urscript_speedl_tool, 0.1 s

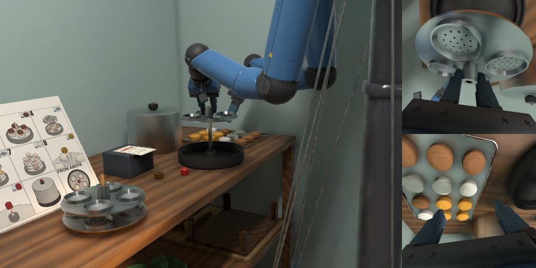R 105 286 1566, -42 91 8, -20 0 -98, 94. L 19 214 1350, 13 79 59, -98 0 22, 29. Base. Camera 398, -1 22 98, 100 4 0

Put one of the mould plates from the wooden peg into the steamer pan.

speedl(in_tool([0.000, 0.000, 0.000, 0.00, 0.00, 0.00]), a=5) # right
rq_move(0) # right
speedl(in_tool([0.021, -0.001, 0.028, 0.00, 0.00, 0.00]), a=5) # left
rq_move(254) # left
set_base([0.000, 0.000, 0.00])
